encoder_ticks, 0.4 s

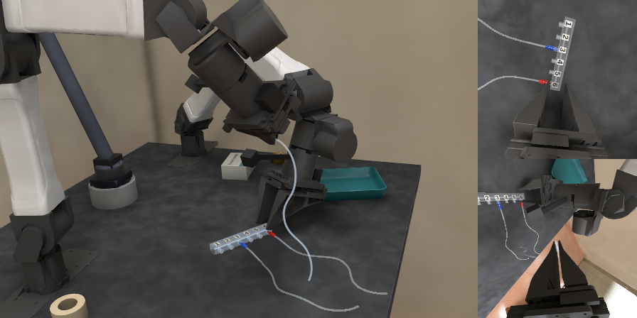R joints 11 -1 97 50 66 46, 398 -135 206, 42 50 -76, 31 71 64, 5. L joints 38 50 62 69 68 89, 364 -73 24, -24 -29 -93, -78 63 1, 28. Camera 593 -820 447, -32 88 -36, 95 31 -7
2171,2041,3148,2616,2797,2570,5,2482,2620,2748,2833,2819,3064,28

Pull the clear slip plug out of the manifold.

2295,2110,3034,2596,2816,2646,0,2457,2537,2805,2860,2842,3081,28
